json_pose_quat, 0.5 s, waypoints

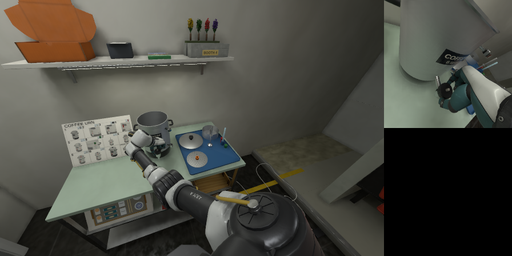R 631 -345 139, 2 0 -100, 29 -96 1, 26, tips 17 19 125, 14 75 126, 6 45 69, -10 41 63, -22 40 57. Base. Head -46 35. Camera 62 -67 747, 56 -59 -58, -72 -69 1
{"arm": {"position": [0.631, -0.345, 0.139], "rotation": [0.003, 0.989, 0.146, 0.008], "gripper": 0.026, "thumb": [0.017, 0.019, 0.125], "index": [0.014, 0.075, 0.126], "middle": [0.006, 0.045, 0.069], "ring": [-0.010, 0.041, 0.063], "little": [-0.022, 0.040, 0.057]}, "base": [0.000, 0.000, 0.000], "head": [-0.803, 0.603]}

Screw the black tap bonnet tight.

{"arm": {"gripper": 0.016, "thumb": [-0.006, 0.026, 0.125], "index": [0.036, 0.067, 0.126], "little": [-0.021, 0.040, 0.056]}, "head": [-0.802, 0.604]}
